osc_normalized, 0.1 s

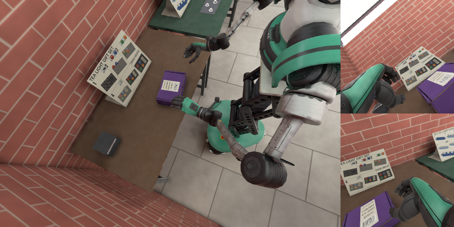R 436 -113 1008, 55 53 -64, 70 -72 0, 41, tips 15 19 124, 21 75 125, 4 75 125, -12 75 122, -28 77 110. L 432 188 998, 74 -20 -64, -61 19 -77, 40, tips 15 -19 125, 21 -75 126, 4 -75 126, -12 -75 122, -27 -77 110. Base. Camera 280 542 1784, 21 -33 -92, -96 -23 -14

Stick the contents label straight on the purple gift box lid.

[0.000, 0.000, 0.000, 0.000, 0.000, 0.000, 0.15, 0.000, 0.000, 0.000, 0.000, 0.000, 0.000, 0.000, 0.000, 0.000, 0.000, 0.000, 0.000, 0.000, 0.000, 0.000, -0.006, 0.000, 0.004, 0.000, 0.000, 0.000, 0.16, 0.000, 0.000, 0.000, 0.000, 0.000, 0.000, 0.000, 0.000, 0.000, 0.000, 0.000, 0.000, 0.000, 0.000, 0.000, 0.000, 0.000, 0.000]
